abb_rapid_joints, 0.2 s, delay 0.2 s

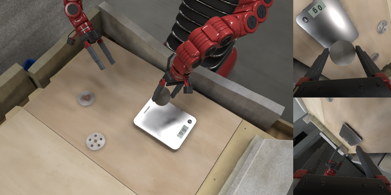R joints 9 12 10 10 -105 31 31, 611 -119 183, 23 83 -51, -78 -15 -61, 80. L joints -20 4 23 23 50 -28 -101, 580 132 140, 28 -17 -95, 80 -50 33, 75. Torso joints 658. Camera 1068 387 1106, -40 -28 -87, -59 81 1
T_ROB_R: MoveAbsJ [9.4,12.0,10.3,10.3,-104.8,30.8,31.5], vmax, fine, tool0;
T_ROB_R: g_MoveTo 80.0;
T_ROB_L: MoveAbsJ [-19.5,3.8,23.1,23.0,49.8,-27.9,-100.6], vmax, fine, tool0;
T_ROB_L: g_MoveTo 74.8;
Set_torso [658.4];

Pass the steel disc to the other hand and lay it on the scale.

T_ROB_R: MoveAbsJ [9.3,12.1,10.3,10.3,-104.8,30.8,31.4], vmax, fine, tool0;
T_ROB_L: MoveAbsJ [-30.4,1.9,25.7,22.1,41.5,-24.6,-108.3], vmax, fine, tool0;
T_ROB_L: g_MoveTo 65.1;
